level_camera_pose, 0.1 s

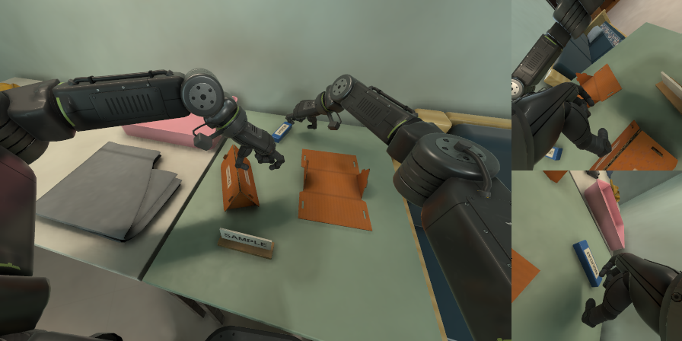R 154 395 587, 7 92 38, -94 -6 33, 28, tips 13 11 91, 13 68 92, 5 37 62, -8 34 55, -18 33 50. L 7 329 315, 1 100 0, -100 1 2, 29, tips 13 -11 91, 13 -68 91, 5 -37 63, -8 -34 56, -18 -33 50. Base. Camera 434, 0 72 69, 100 0 0
R539599397507592538406494533028t500500500i500500500m500500500r500500500l500500500 L502582329501600500400501502029t500500500i500500500m500500500r500500500l500500500 B500500500

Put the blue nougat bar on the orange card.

R535599397509592537408494538029t500499500i499500500r500500499 Li500500501
